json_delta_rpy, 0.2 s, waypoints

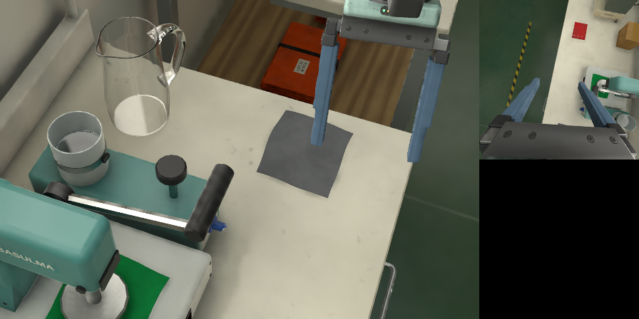R 335 315 1334, -9 49 -87, 99 12 -4, 80. Camera 316 744 1864, 19 -56 -81, -94 -35 2

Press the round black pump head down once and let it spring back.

{"arm": {"grip": 0.50}}
